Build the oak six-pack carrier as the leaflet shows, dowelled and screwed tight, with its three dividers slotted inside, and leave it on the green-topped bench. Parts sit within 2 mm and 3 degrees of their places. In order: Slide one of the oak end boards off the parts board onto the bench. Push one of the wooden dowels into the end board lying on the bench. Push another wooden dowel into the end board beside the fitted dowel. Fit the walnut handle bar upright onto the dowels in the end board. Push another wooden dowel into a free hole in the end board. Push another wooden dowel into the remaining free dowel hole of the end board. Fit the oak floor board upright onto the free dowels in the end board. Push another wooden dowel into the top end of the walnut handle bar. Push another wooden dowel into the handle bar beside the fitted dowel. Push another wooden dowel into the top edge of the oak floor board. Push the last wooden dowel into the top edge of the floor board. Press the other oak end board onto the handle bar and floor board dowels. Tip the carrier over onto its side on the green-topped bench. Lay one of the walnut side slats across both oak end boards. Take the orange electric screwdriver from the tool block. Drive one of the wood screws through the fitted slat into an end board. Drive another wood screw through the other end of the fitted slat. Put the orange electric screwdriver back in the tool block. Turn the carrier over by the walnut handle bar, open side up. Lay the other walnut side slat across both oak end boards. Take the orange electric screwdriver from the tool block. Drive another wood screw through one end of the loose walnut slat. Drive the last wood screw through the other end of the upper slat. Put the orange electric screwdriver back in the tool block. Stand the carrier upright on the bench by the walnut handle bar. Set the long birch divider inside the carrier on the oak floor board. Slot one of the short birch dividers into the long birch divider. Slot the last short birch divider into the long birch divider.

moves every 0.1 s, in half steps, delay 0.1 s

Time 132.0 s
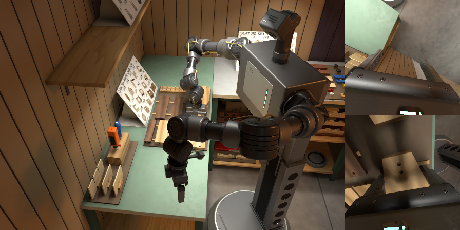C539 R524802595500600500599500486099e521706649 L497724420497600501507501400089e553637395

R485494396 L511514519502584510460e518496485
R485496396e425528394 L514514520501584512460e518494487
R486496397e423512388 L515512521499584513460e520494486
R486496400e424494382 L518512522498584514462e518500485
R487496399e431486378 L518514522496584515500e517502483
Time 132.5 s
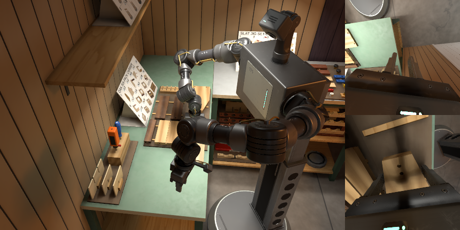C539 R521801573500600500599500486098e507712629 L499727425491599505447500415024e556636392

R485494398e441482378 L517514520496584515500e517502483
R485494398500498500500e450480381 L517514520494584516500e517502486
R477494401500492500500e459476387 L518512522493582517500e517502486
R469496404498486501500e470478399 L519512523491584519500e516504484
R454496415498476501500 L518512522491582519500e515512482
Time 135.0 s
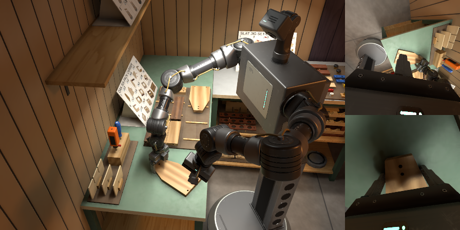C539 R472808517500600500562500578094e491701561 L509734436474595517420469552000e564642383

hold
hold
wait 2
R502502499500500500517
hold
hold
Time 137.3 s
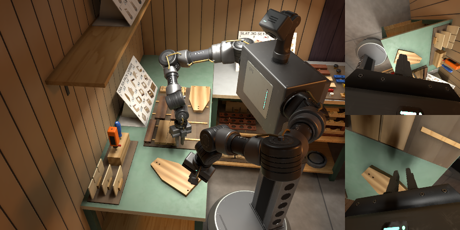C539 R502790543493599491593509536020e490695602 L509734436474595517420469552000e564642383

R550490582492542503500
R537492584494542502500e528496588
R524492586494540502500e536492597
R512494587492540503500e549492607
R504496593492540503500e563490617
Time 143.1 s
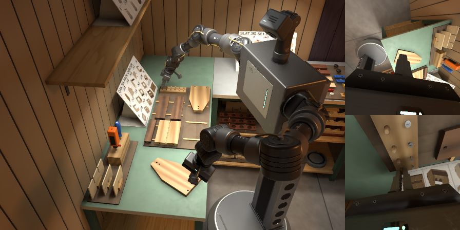C539 R471796692462592506486500401006e538686666 L508734436474595517420469552000e564642383

R499456430500478500500
R501480397499468498500
R498494376499462498500
R499498374499460498500
R499498374500460500500
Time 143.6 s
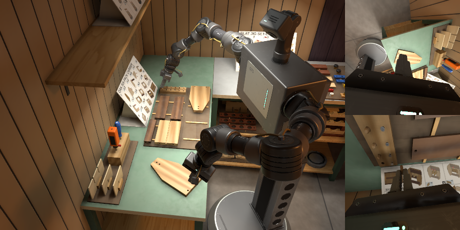C539 R471789675462593498505500400006e542681668 L509734436474595517420469552000e564642383

R502498374500460500500
R503496373498460501500
R501496372497458500500
R502498374499458498500e467504484
R499498374500460500500e458504478
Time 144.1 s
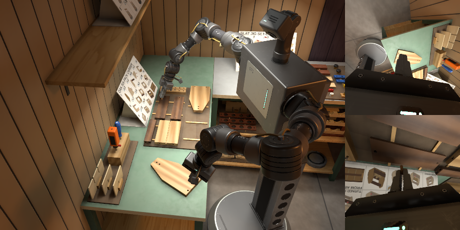C539 R471788645465592486538500407006e540682667 L509734436474595517420469552000e564642383

R502496374500460500500
R502496374500460500500
R503498373500460500500
R503498376500460500500
R503496376499460498500
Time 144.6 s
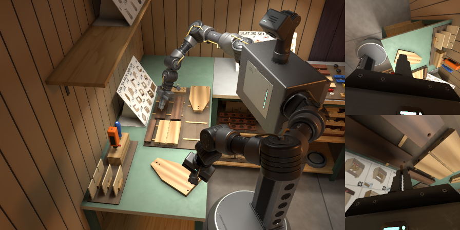C539 R471788611472592474569501428006e526685659 L509734436474595517420469552000e564642383

R501496377499460498500
R500496375500460500500
R501498377500460500500e433512437
R500500375500460500500e428508426
R498502376500460500500
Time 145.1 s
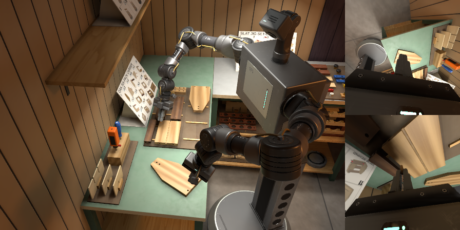C539 R471787584481593467587500451006e514688649 L509734436474595517420469552000e564642383

R494506377500460500500
R490508378500458500500
R485510378500458500500
R482512381500458500500
R480516382500460500500
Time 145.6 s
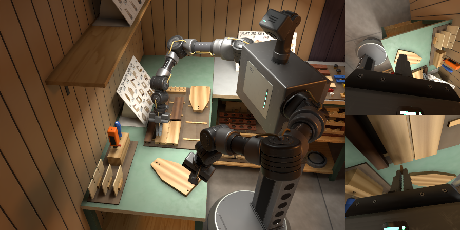C539 R470789555494593463599500484006e498691627 L509734436474595517420469552000e564642383

R483516385500462500500
R489520395500470500500
R494524409500478500500
R500524434
R502518454500496503500
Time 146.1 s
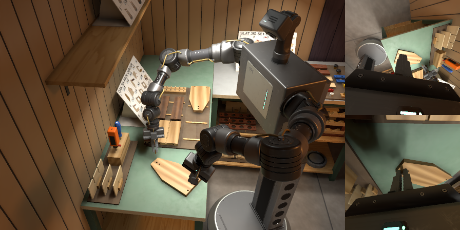C539 R466794529505593462599499512006e489695600 L509734436474595517420469552000e564642383

R504512478
hold
hold
hold
hold
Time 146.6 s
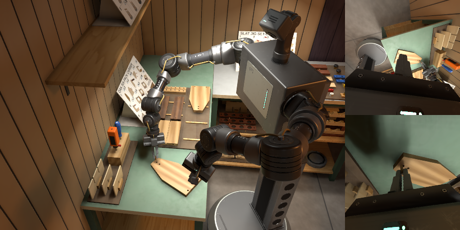C539 R467797523505593462599500514006e489697594 L509734436474595517420469552000e564642383

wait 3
R501500494
R505502489
R506504484502498499500
R507504485
R503504490
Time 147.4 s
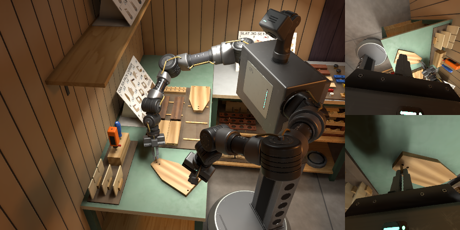C539 R467797520505593463599500514006e489698591 L509734436474595517420469552000e564642383

R502504496
R502506499
R501506502
R501508502
R500506500
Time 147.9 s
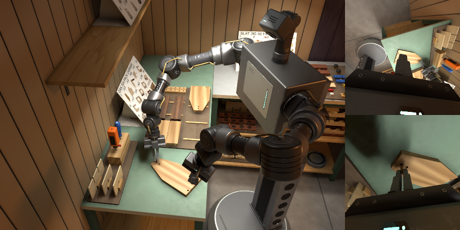C539 R468798520506593463599500514006e489699591 L509734436474595517420469552000e564642383

R500506500
R500504500
hold
hold
hold
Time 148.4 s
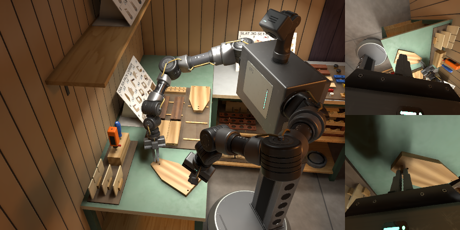C539 R468799520506593463599500514006e489700590 L509734436474595517420469552000e564642383

R500504500
R500508500
R500512500
R500514500500500500510
R500510500500500500508
R500504500
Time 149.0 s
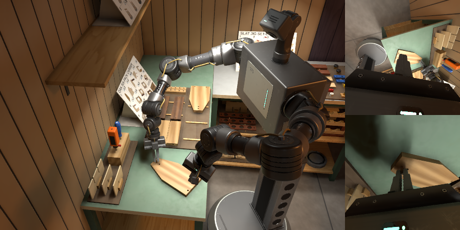C539 R468800520506593462599500514006e489700590 L509734437474595517420469552000e564642383

R500502500
R499494498
R502488499
R502480496e494480499
R502476496
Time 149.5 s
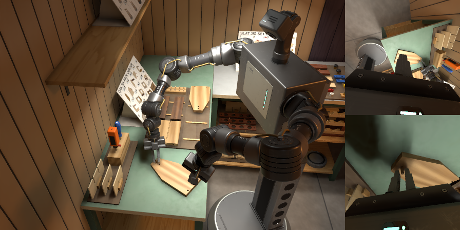C539 R468800519506593463599500514014e489699590 L509734436474595517420469552000e564642383

R499476496
R499484498
R500492497
hold
R500500500500500500486
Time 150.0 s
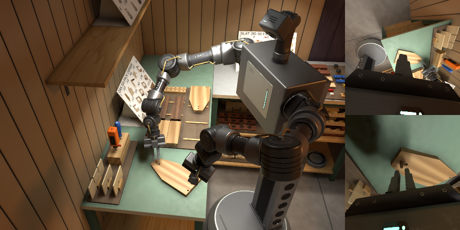C539 R468796519506593463599500514014e488696590 L509734436474595517420469552000e564642383

hold
R500500500
hold
R500500500
R500508500
R500518500
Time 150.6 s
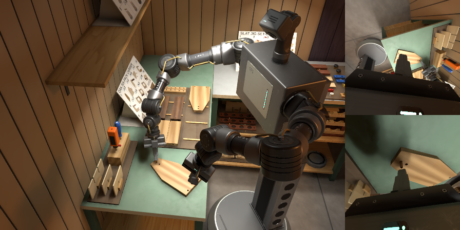C539 R468796519506593463599500514000e488697590 L509734436474595517420469552000e564642383

R503524500
R501526502
R501532502
R501534502
R501532502
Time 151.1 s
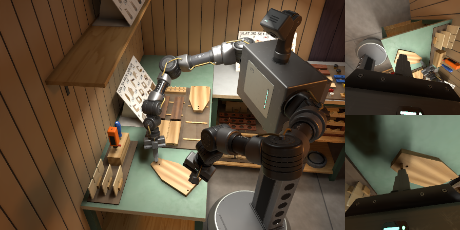C539 R468799519505592462599500514000e489699589 L509734436474595517420469552000e564642383

hold
hold
hold
R501520502
R501510502
R501500502
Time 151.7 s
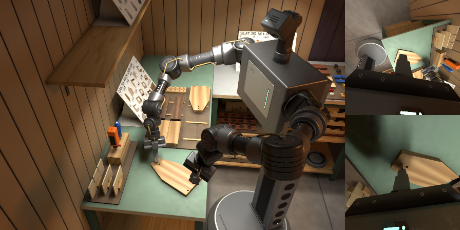C539 R468799519505592462599500514000e489699589 L509734436474595517420469552000e564642383

R501490502
R501476502
R502462506500502500520
R505458535500512500500
R508462570500524500500
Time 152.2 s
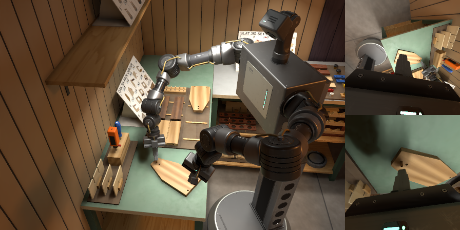C539 R468794519505593463599500513000e488695593 L509734436474595517420469552000e564642383

R509474604500534500500
R513482616500536500500
R515488622500538500500
R513490618500538500500
R513492618499538498500
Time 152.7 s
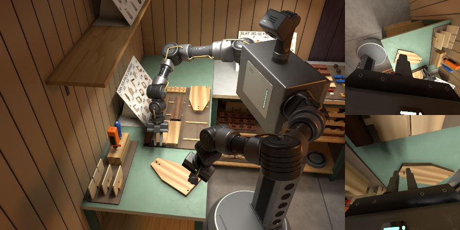C539 R470788544494593463599500485020e496691622 L508734437474595517420469552000e564642383

R510492618499540498500
R509494621500540500500
R509496624500540500500e563482590
R507498625500538500500
R506498623500538500500
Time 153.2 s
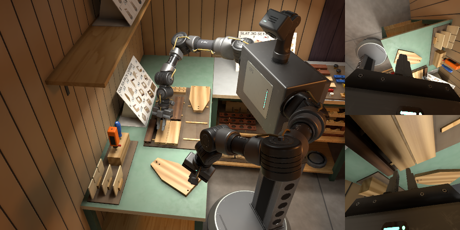C539 R473787570484593466590500457020e507689641 L509734436474595517420469552000e564642383

R505500621500540500500
R505502621500540500500
R503502623500540500500
R504504624500540500500
R503504623500540500500
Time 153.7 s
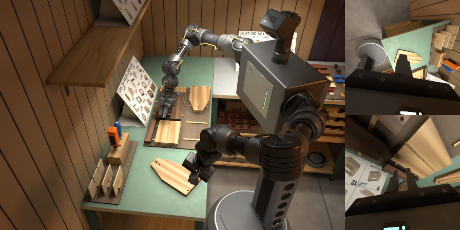C539 R474786603473593474569500428020e527685660 L509734436474595517420469552000e564642383

R504504624500540500500
R503502623500540500500
R504502624500540500500
R503502623500540500500
R504504624500540500500
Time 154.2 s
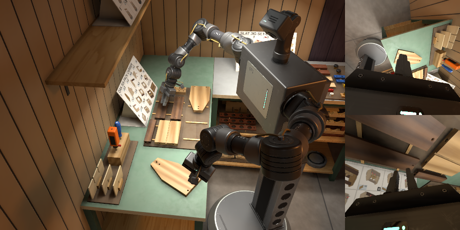C539 R474787629467593483544499410020e538682667 L509734436474595517420469552000e564642383

R504504624500540500500
R507504625502540499500
R506502623503540500500
R506502623501540502500
R506504620500536500500
